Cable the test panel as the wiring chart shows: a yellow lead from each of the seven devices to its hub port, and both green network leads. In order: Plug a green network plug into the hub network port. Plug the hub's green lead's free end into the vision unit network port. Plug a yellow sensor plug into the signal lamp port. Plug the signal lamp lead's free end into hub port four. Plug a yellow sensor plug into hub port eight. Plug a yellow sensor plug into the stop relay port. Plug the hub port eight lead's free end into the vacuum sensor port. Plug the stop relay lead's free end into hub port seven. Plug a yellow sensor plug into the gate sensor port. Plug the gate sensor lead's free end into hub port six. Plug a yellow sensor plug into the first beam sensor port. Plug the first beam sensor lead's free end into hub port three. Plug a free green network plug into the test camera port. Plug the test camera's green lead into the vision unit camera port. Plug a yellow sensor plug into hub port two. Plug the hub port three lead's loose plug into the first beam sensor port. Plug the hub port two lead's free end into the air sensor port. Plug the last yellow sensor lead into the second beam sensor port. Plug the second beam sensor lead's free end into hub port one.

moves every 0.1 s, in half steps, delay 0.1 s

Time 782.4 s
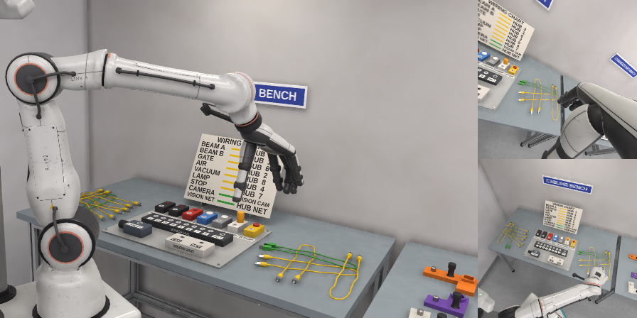C513 R519589537500600500574500567136t521485675i530648677m506649678r482650673l460647646e396522493

hold
Ri499500500m500497500
Ri497500500m500473498r500485502l500497502
Ri494500500m501438479r501441491l502469509
Ri493500499m502424446r502417458l509424494
Rm503446440r503431425l510414454
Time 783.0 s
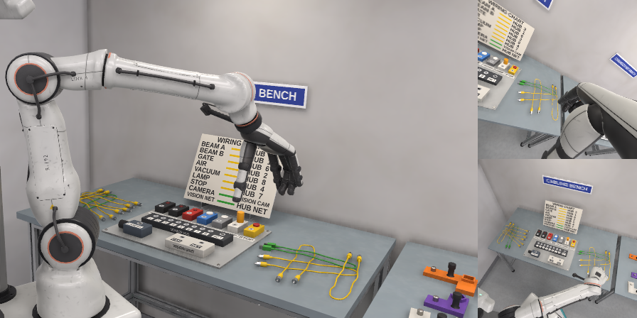C513 R519589537500600500575500567126t521485675i527648677m506616673r482625674l461637650e396522493

Rm502478458r502469435l506446436
R500500500l501487452
Rm500498491r501500492l499502479
Ri500501500m500500493r501500497l501502492
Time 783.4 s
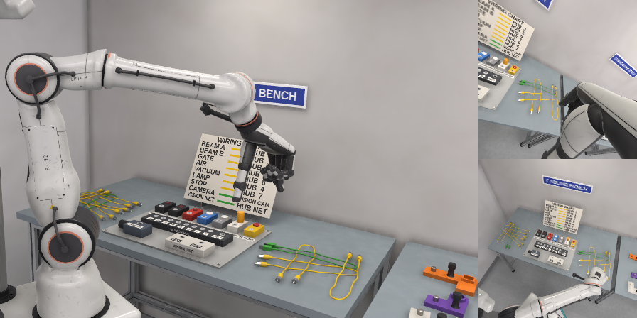C513 R519589537500600500575500567097t521484675i522643678m509562612r485557597l469554593e396522493

R500496500t500506501i500496500m500500495
R500492500t500511501i500490500l501500498
Rt500513501i500488500
R498496498t500513500i500489500
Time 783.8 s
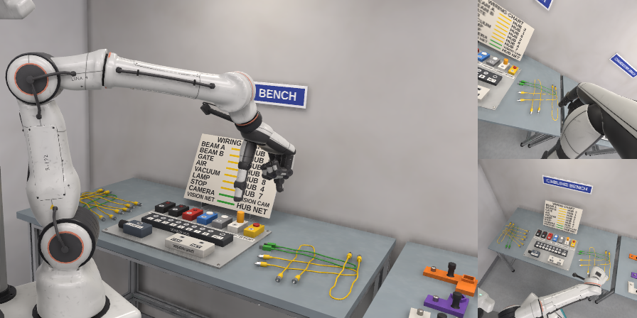C513 R519589537500600500575500567088t522491676i522638678m509562606r486557594l470555585e396522493

Rt500512500i500488500
Rt499512500i499488500
R500500500t500513500i500489500
Rt500512500i500490498
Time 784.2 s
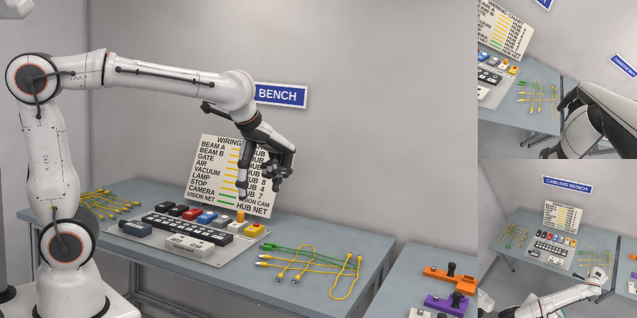C513 R519588537500600500575500567064t521507677i522622678m509562606r486557594l470555585e396522493

R500492500t501510499i500495500e500492500
R500474500t500503500i500497499e500476500
R500458500t500503499e500462500
R500450498t500502500i500495498m500500499l501500499e500458500
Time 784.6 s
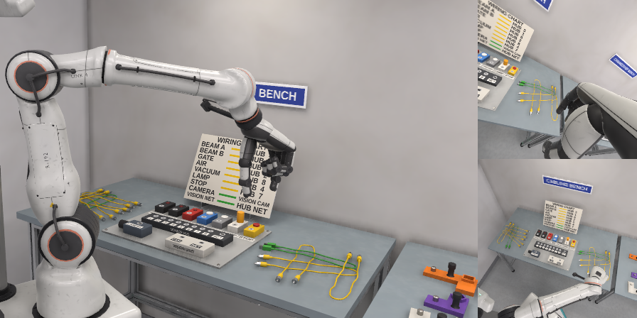C513 R519586537500600500575500567046t522520676i522613678m509562606r486557594l470555585e396520493

R498450498t500501500i500500499m501500500e500458500
R498454500m500500501e500458500
R500462500t499500499m500500501e500458500
R500476500e502462500
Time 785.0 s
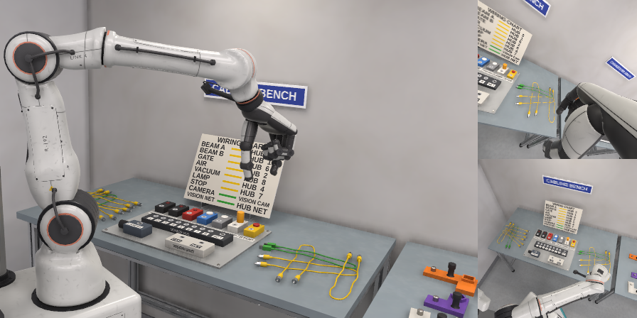C513 R519575537500600500575500567045t522520676i522611676m509562605r486557594l470555584e396511493

Rt500500499
hold
hold
hold
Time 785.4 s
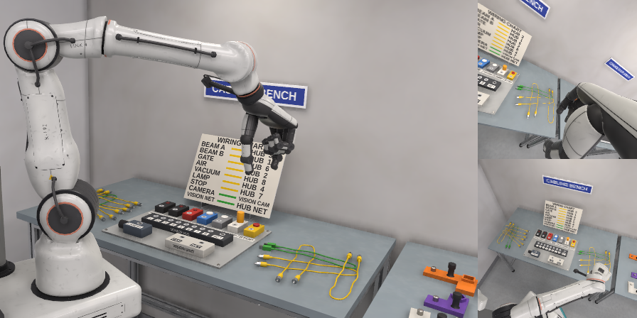C513 R519573537500600499574500567045t521521675i522612676m509562606r486557594l470555584e396506493

hold
R504508511502500500500
R510520528504498501500
R519538551506496501500
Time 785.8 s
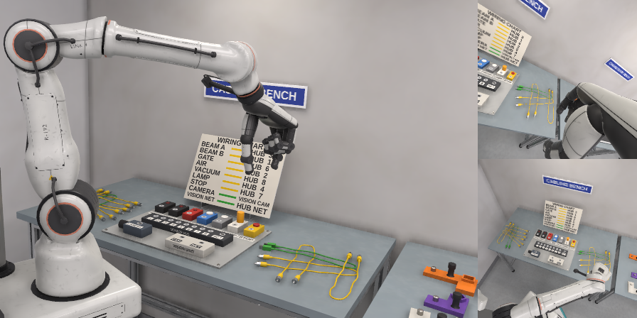C513 R520573538500600500575500567045t521521675i522612676m509562606r486557594l470555584e397506493

R526552573508496501500
R532564588512494502500
R534568596514494502500
R534570598514494500500
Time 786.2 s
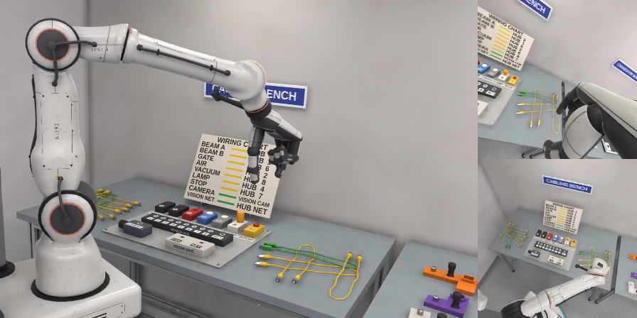C513 R525584553498600505572498569045t521521675i522612676m509562606r486557594l470555584e408505495

R534572598516494500500
R534572598516496500500
R534570598516496500500
R534570598516494498500
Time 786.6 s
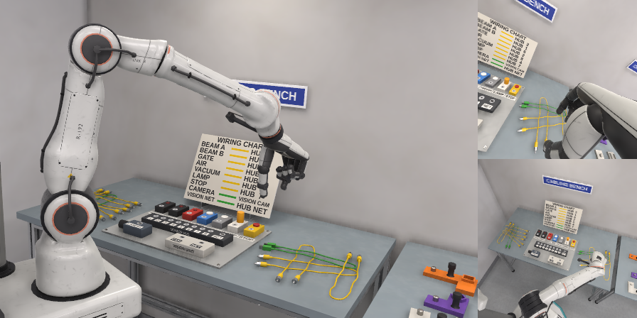C513 R533599575495599514569494572045t522521675i522612676m509562606r486557594l470555584e426507502

R534570598516494498500
R534570598516496500500
R534570598516496500500
R534570598516496498500
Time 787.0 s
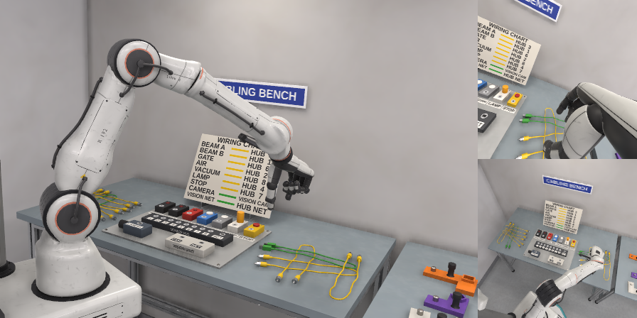C513 R540615597492597522565488575045t521521675i522612676m509562606r486557594l470555584e444513513

R534568600516496500500
R536568598516496500500
R536568598516496498500
R531568590516496498500
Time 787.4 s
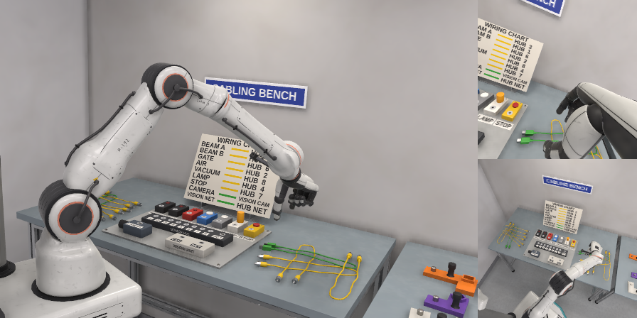C513 R548631618488595530562483577045t522521675i522612676m509562606r486557594l470555584e461527525

R525566576514496500500
R520562554512498500500
R513558532
R506552513
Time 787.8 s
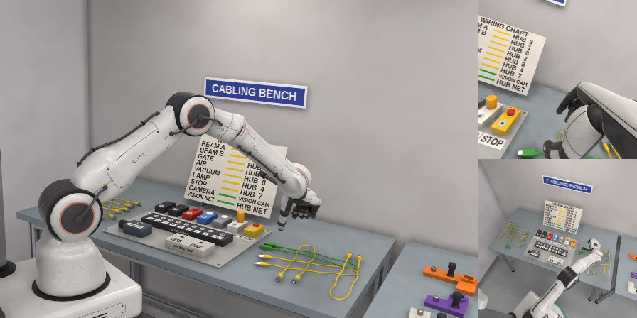C513 R554646635485592537559478578045t522521675i522612676m509562606r486557594l470555584e472543535

R499546504
R500532500
R500520498
R500508498
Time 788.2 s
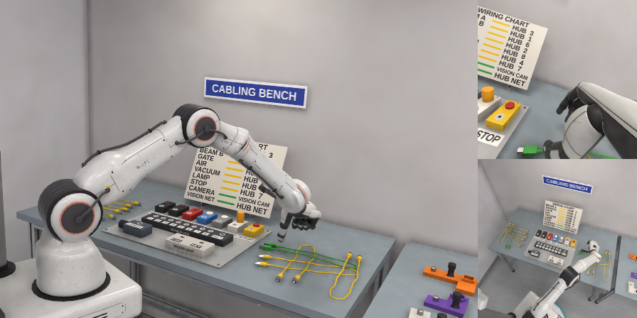C513 R554657637486591538559477577045t522521675i522612676m509562606r486557594l470555584e475550538

hold
hold
hold
hold
hold
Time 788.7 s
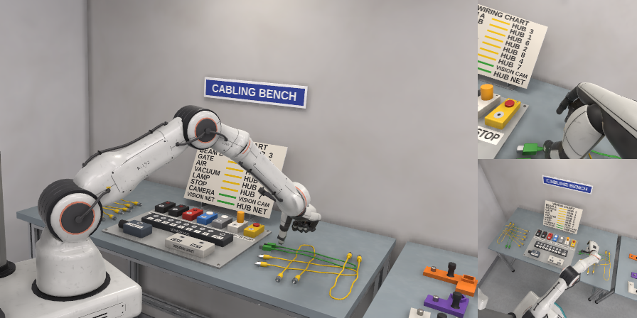C513 R555658637487591539559476577045t522521675i522612676m509562606r486557594l470555584e475551538

R498496498
hold
R498496498
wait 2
R498506498
R499514496
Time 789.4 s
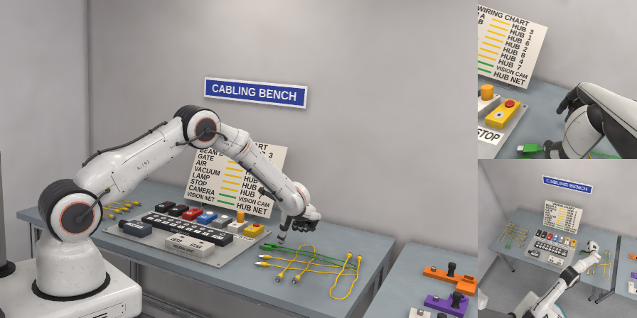C513 R555658637487591539559476577045t522521675i522612676m509562606r486557594l470555584e475550538

R501518496
R500516498
R498514498
R498512500
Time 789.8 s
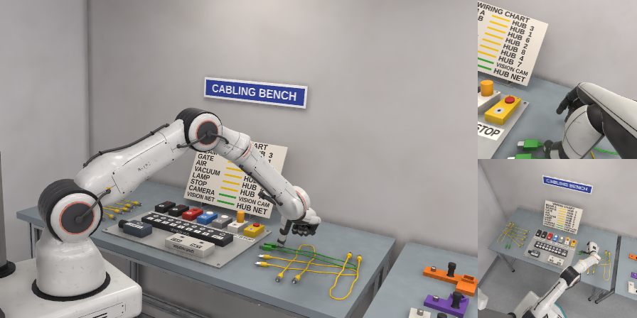C513 R555661637487591539559476577045t522521675i522612676m509562606r486557594l470555584e476552538

R499508506
R500504512
R497502518t498501500
R497500520
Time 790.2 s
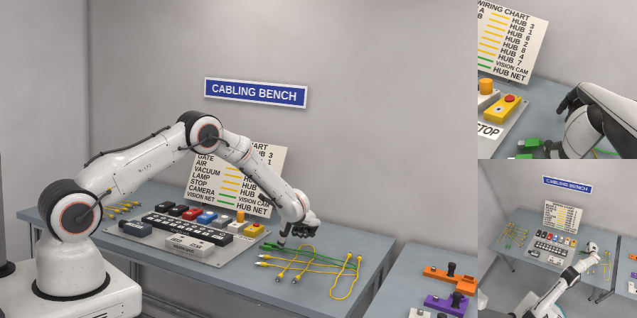C513 R555663638487591539559476577045t522521675i522612676m509562606r486557594l470555584e477554539

R495500523t498501500
R492500525
R492498527t499500500
R494498529t500501500
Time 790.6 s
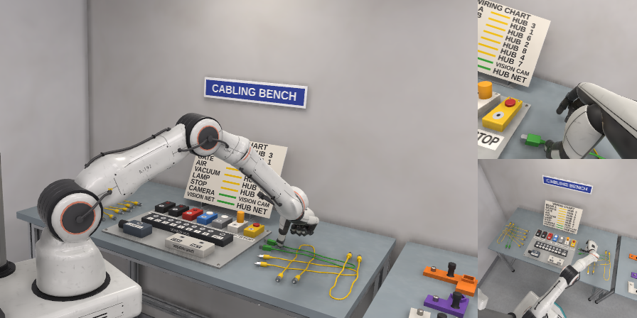C513 R554663643486591538559477577043t519522675i522612676m509562606r486557594l470555584e476556542

R494498529t500502499
R495498532t501502499
R495494532t502502499
R496486528t503501499
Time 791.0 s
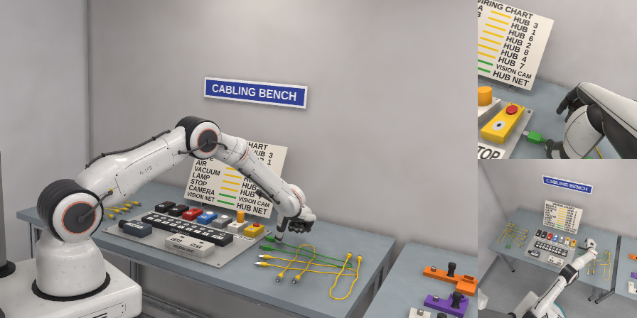C513 R553663650486591538559477577042t519524674i522612676m509562606r486557594l470555584e476559545

R498470514t502501499
R500454502t501498501
R499452494t500496502
R499462494
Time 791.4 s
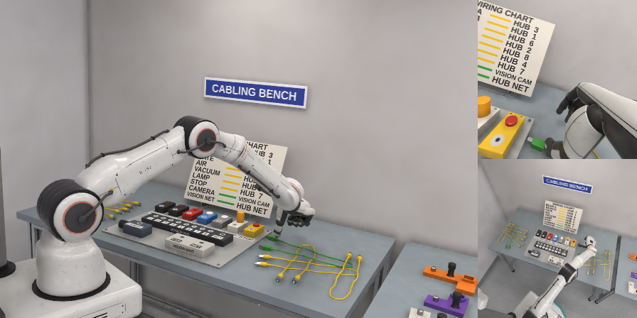C513 R553658654487591539559476577041t522525673i522612676m509562606r486557594l470555584e474557546

R499480496
hold
hold
hold
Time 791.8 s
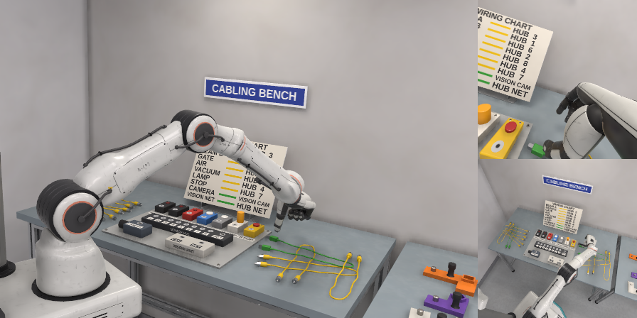C513 R553653653487591539560476577045t522521675i522612676m509562606r486557594l470555584e473554545

R497496492500498502500t500501499i500497495
R496496485499496504500t500505493i501492485
R494496475497490506500t501510484i502489482
R489496464497486510500t501509481i502490487
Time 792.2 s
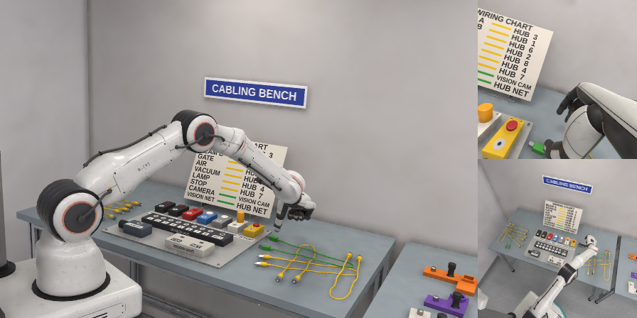C513 R552653652485591538559477578039t522523673i522606669m509562606r486557594l470555584e473554544

R485494453494482515500t501506487i501490495
R482494445491478519500t501508495
R483496439491476521500t501509499i501495500
R481498437491474521500i501497500
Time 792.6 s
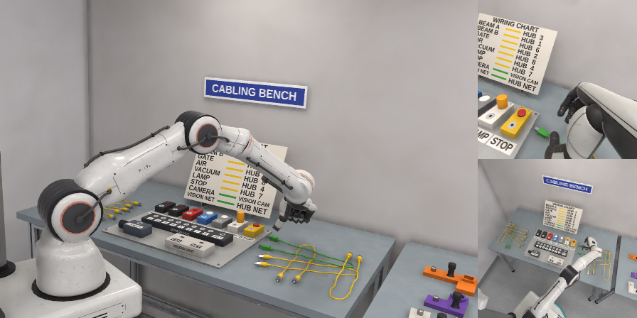C513 R549652643472591532550486585022t524534655i524594657m509562606r486557594l470555584e476555540

R480502442493476519500t500505500i500498500
R481510453493480517500t499496499i500497499m500500499
R483520465494484513500t500498500i500499500
R483530475495488509500
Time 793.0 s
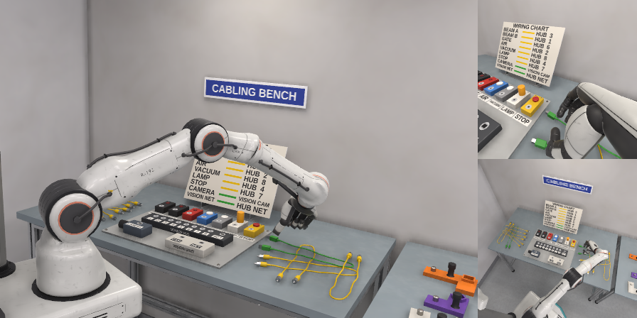C513 R544653630457588521537496593014t524541655i525591657m509562606r486557594l470555584e481559537

R486534488497494506500t501504499i500498499m500500499r500501499
R488534496499498504500t501504500i499500500m500500501r500501500
R492526499
R494518499l500500501
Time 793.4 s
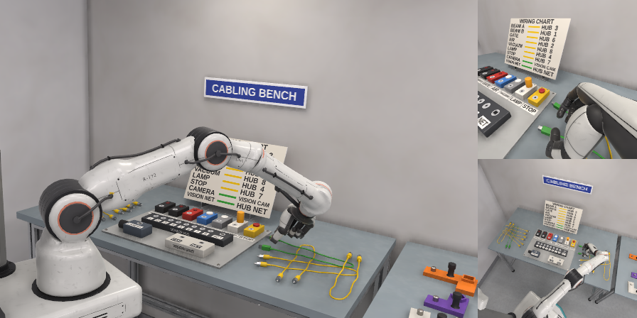C513 R541660627452586517532499595012t524542654i525590656m509562604r486557593l470555584e483564537

hold
R498500500
hold
hold
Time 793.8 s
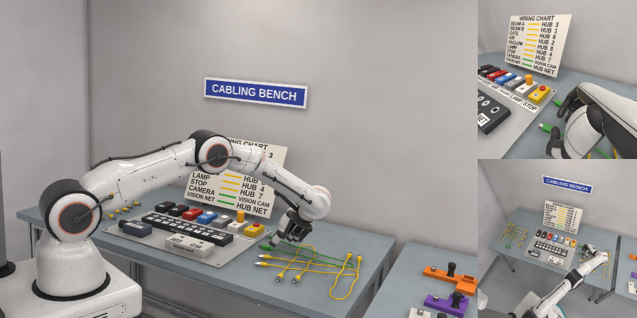C513 R540663627451586517532500595012t525543655i524591657m509561606r486558594l470555585e483566538

R492506499
R484512500500502500500
R478520501
R478524501500502500500
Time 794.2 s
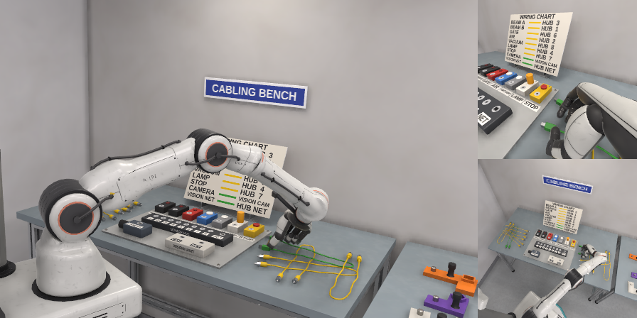C513 R538665627451586517533500595012t525543655i524591657m509561606r486558594l470555585e483565538

R484526502500502500500
R492522501
R496516499
R498510498
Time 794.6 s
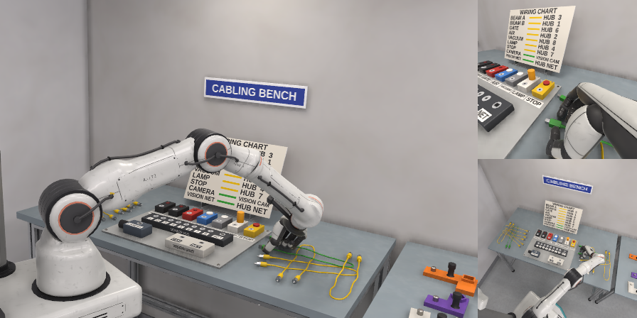C513 R535670628451586517534500594012t525543655i524591657m509561606r486558594l470555585e483565539

R498504498
hold
hold
Rt500504500i501495500
hold
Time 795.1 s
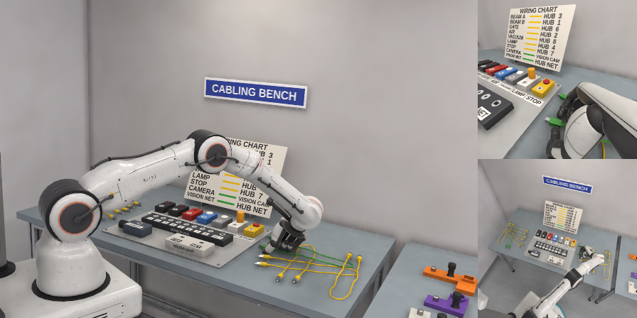C513 R535671628452586518533500594011t525543655i525590657m509561606r486558594l470555585e483566539

Ri501495500
Rt499503500i500495500
Ri500495500
Rt499503500i500495500
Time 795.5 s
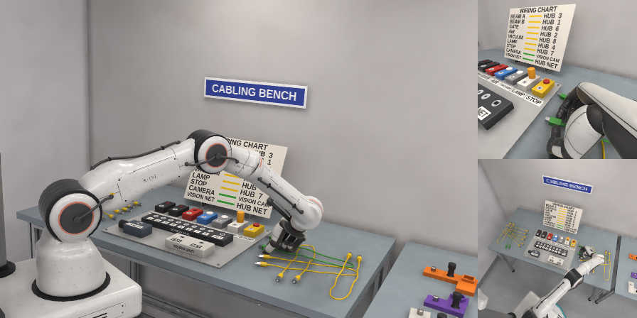C513 R535671628451586517534500594004t525547655i525584657m509562606r486558594l470555585e483566539

Rt499499500i500499500
Rt500501499i501498499m500500498r500500499l500500498
Rt500503498i501496497m500499495r499500496l501500496
Rt500505498i501495497
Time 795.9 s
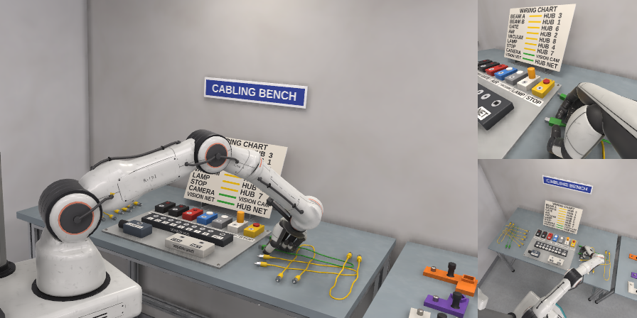C513 R535671628451586517534500594003t525548654i526582657m509562604r486558593l470555584e483566539

Rt500504499i500496498m500500495r500500496l501501496
Rt500503500i500497500m500500495r500500496l501501496
Rt500502500i500498500r500501496
Rm500500496r500501496l500501497
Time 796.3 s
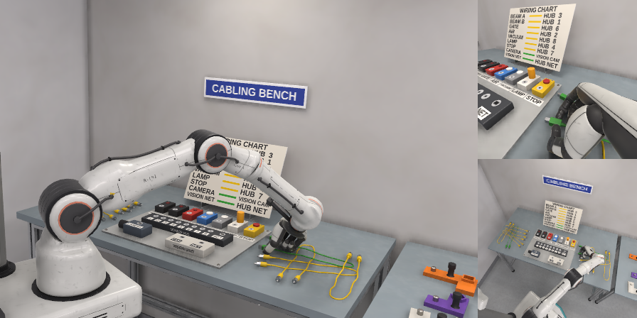C513 R535671628451586517534500594002t525548654i526582657m509561597r486557587l470556579e483566539

Rt500503499i501497498m500501497r500501497
Rt500502499i501498499m500502498r500502498l500501498
Ri500498499
Rt500503499i500497499m500500501r499501500l500500501
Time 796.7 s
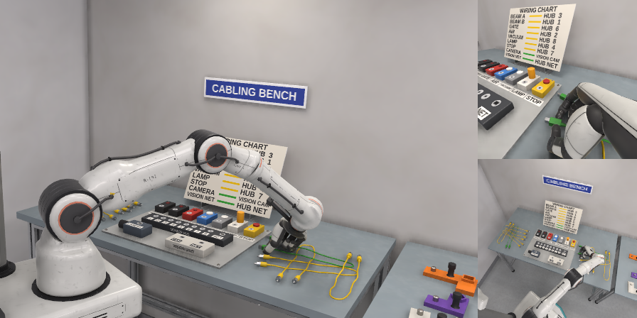C513 R535672628451586517534500594002t525548654i526582657m509562594r486559584l470558576e483566539

R498496500t501506498i501494497m500500501l500500501
R498492500t501510496i502491495m500500499r500500499l500500499
R500482498t501510496i502490495m500501497r500501497l501501498
R500468498t501510496i502490495m500501496l501501497
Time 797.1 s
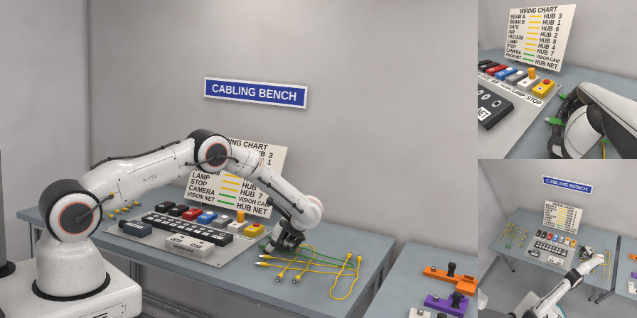C513 R535671628451586517534500594001t525549654i526581656m509563594r486559584l469558576e483566539

R496452499498500498500m500501497r500501497l500501498
R492438501497500493500t501511496i502489495m500501498l500501498
R486424502494502487500t501513494i502487493
R479416503490502482500t502516493i503484492m500500499r499501499
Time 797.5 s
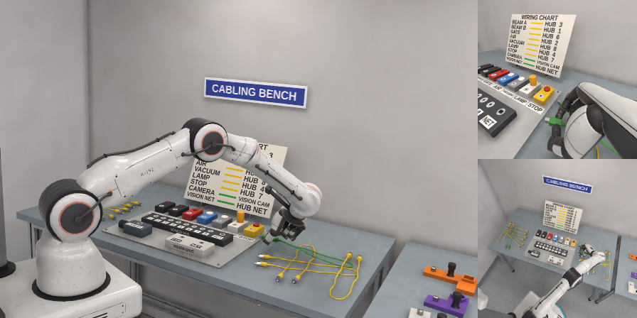C513 R535660628454587517534500594002t525549654i526581656m509564590r486560580l469559573e480558538

R471418508487502476500t502518492i503482490
R464428509484502469500t503520490i503480488
R460442510483502465500t503522489i502478486
R460454510481502463500
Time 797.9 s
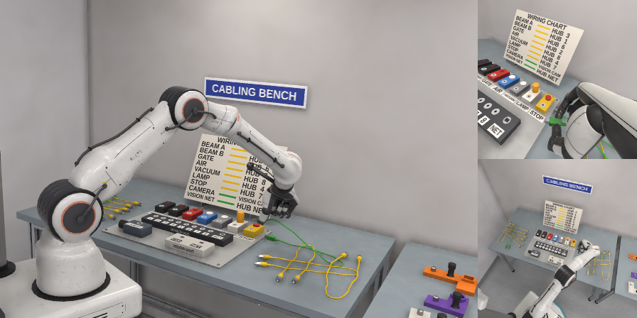C513 R529645629473596509537502593001t524550654i526581657m509564589r485561580l469559572e467539537

R462468511483502465500
R466478509484502469500
R471484508486502472500
R475486506487502476500
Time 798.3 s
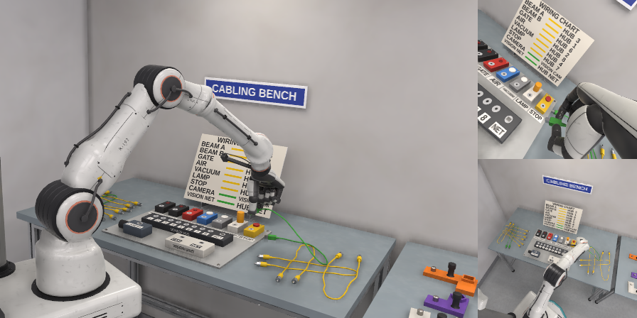C513 R523639631496600498540503592001t524550654i526581657m509564589r485561580l469559572e452527536

R477490505489500480500
R481492505490500482500
R481494503492500485500
R483492504494502485500
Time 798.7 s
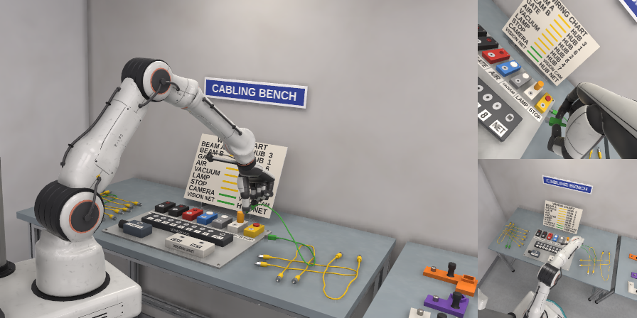C513 R520637632511599491542504591001t524550654i526581657m509564589r485561580l469559572e445523536

R486492502494502485500
R486492502494500487500
R486492502494500487500
R486494502494500487500
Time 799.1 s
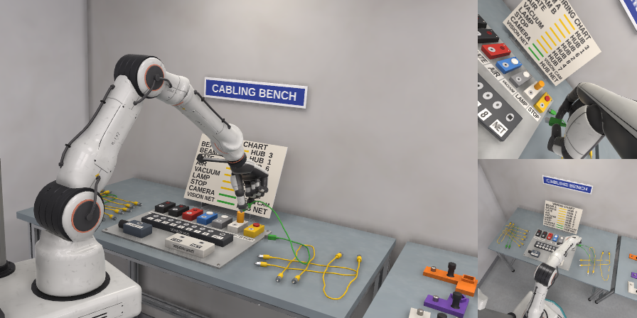C513 R517635633521597487543503590001t525550654i526581657m509564589r485561580l469559572e441521537

R486494502494502487500
R486494502494502487500
R484494502492500487500
R484492502492500487500
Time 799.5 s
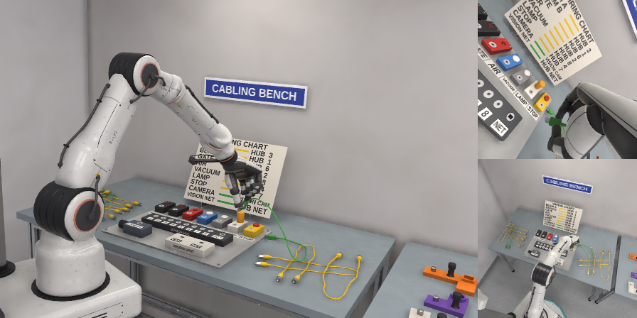C513 R515634634530594482544503590001t525550654i526581657m509564589r485561580l469559572e437520537

R483490504492502485500
R481492503492502483500
R477492505491502478500
R475492504489502476500
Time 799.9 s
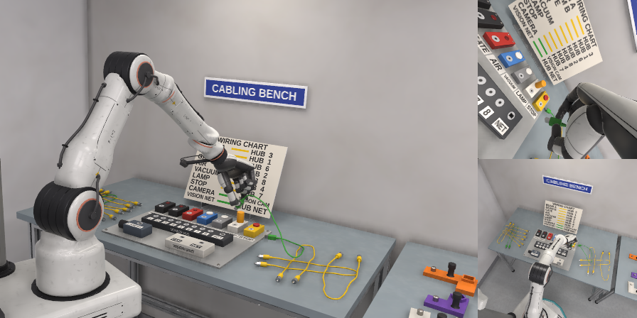C513 R511633635540589476546503589001t525550654i526581657m509564589r485561580l469559572e433520539

R473494504486502474500
R471500506484504471500
R467510507484504469500
R464520509485504467500
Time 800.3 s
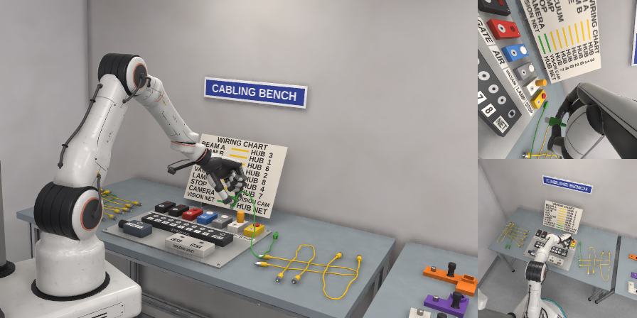C513 R506631636556577467548502587001t525550654i526581657m509564589r485561580l469559572e429521543

R467530507485502467500
R471538506486502472500
R477546503489502478500
R484550502490502482500
